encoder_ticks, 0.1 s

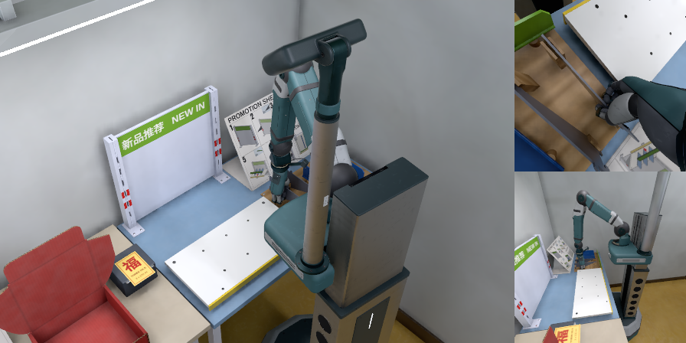R joints 11 48 125 7 -116, 406 -106 40, 15 -58 -80, -20 77 -60, 0, tips 19 59 115, 23 62 91, 5 63 96. Torso joints 706. Base. Camera -731 798 1466, 61 -41 -68, -56 -83 0
2175,2595,3467,2130,732,0,19,59,115,23,62,91,5,63,96,706,0,0,2048

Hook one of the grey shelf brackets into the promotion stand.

2174,2589,3471,2133,732,0,20,69,109,22,61,92,5,62,96,706,0,0,2048
